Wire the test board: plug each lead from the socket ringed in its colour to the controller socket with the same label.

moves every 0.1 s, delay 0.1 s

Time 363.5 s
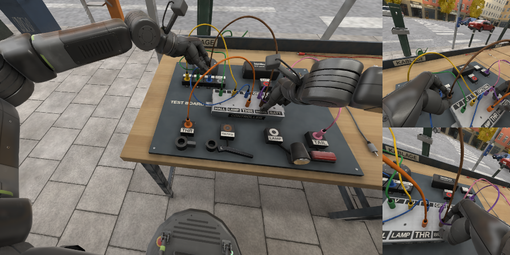C555 R559592338476596514549500587009t515530625i515564626m506543574r490540566l479539559e624534265 L513574363563574478467500405001t515464625i516441627m507456565r490458559l479459553e408541307

R495496501
R497497500499500499500
hold
hold
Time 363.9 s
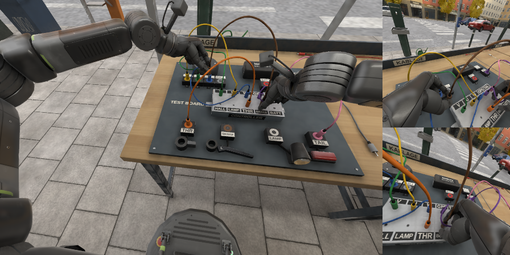C555 R558591338479597512549500587009t515530625i515564626m506543574r490540566l479539559e622532267 L513574363563574478467500405001t515464625i516441627m507456565r490458559l479459553e408541307

hold
R500497499t500499500i500501500
R500495499t500503500i501496500
R500494499t500506500i501494500
Ri501493500
Rt500505500i501493500
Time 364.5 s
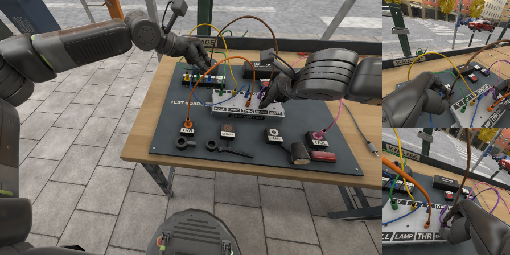C555 R558590338479597512549500587005t515532625i516561626m506543574r490540566l479539559e622531267 L513574363563574478467500405001t515464625i516441627m507456565r490458559l479459553e408541307

R500500499501500500500t500502499i500497499
Rt501514495i502485494m500500499r500500499l500500499
R500501499501500501500t503527488i505473487m500500497r500500497l501500497
R500500498502500503500t504536482i507465480
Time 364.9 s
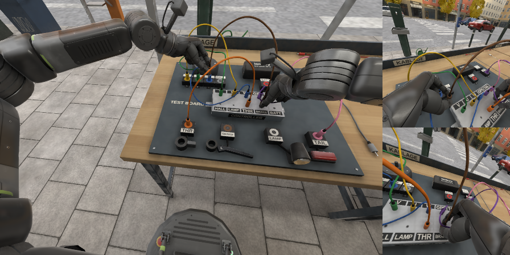C555 R558590338479597513549500587001t515535624i516558626m506543574r490540566l479539559e622532267 L513574363563574478467500405001t515464625i516441627m507456565r490458559l479459553e408541307

R501501497503500504500m500500497r500500497
R501502497502500503500m500500497r500500497l501500498
R501504497i507465480m500500497l500500498
R500506498m500500497r500500497l500500498
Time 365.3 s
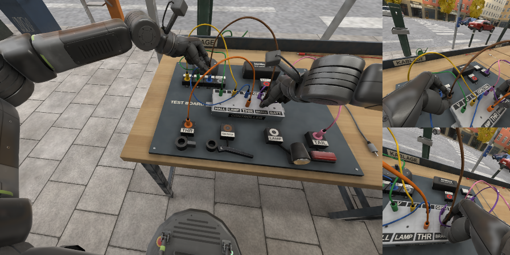C555 R558590338475595516549499587000t515537624i516557626m506544570r491540562l479539556e624533265 L513574363563574478467500405001t515464625i516441627m507456565r490458559l479459553e408541307

R500508497m500500497r499500497l500500498
R500511497
R500512497499500500500m500500497r500501497l500501498
R500512497
